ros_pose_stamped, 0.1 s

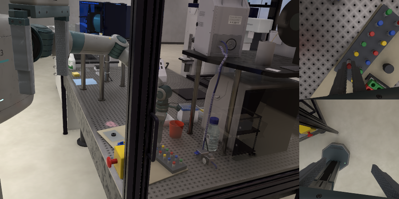R 359 -218 1446, 0 0 -100, 0 -100 0, 128. L 552 528 937, 0 0 -100, -5 -100 0, 12. Base. Camera 623 -692 1597, -11 93 -34, 99 14 7
right_pose: {position: {x: 0.3591, y: -0.2184, z: 1.4458}, orientation: {x: 1.000, y: 0.000, z: -0.001, w: 0.001}}
right_gripper: {position: 0.1280}
left_pose: {position: {x: 0.5524, y: 0.5275, z: 0.9372}, orientation: {x: 1.000, y: -0.024, z: 0.002, w: 0.001}}
left_gripper: {position: 0.0124}
base: {forward: 0.0000, left: 0.0000, turn_left: 0.000}

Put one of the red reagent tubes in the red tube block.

right_pose: {position: {x: 0.3580, y: -0.2187, z: 1.4461}, orientation: {x: 1.000, y: 0.000, z: -0.001, w: 0.000}}
left_pose: {position: {x: 0.5298, y: 0.5219, z: 0.9709}, orientation: {x: 0.999, y: 0.046, z: 0.002, w: 0.001}}
left_gripper: {position: 0.0000}
base: {forward: -0.0002, left: 0.0000, turn_left: 0.000}
